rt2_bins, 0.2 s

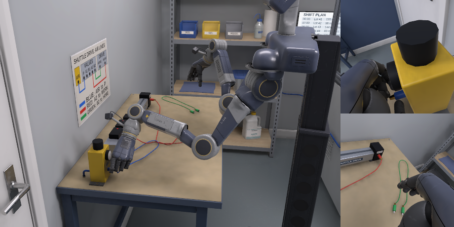R 461 -240 227, 15 15 -98, 71 -71 0, 96, tips 15 -12 123, 21 106 124, 4 106 125, -13 107 122, -28 104 102. L 591 408 42, 34 11 -94, 30 -95 0, 9, tips 17 -30 106, 18 -65 108, 7 -43 74, -10 -41 65, -22 -40 58. Base. Camera 0 1348 725, 33 -87 -38, -94 -35 0

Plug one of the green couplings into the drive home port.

0 128 128 128 128 128 128 0 128 128 128 128 128 128 128 128 128 128 128 128 128 128 128 114 125 145 128 128 128 230 128 128 128 128 128 128 128 128 128 128 128 129 128 128 128 128 128 128
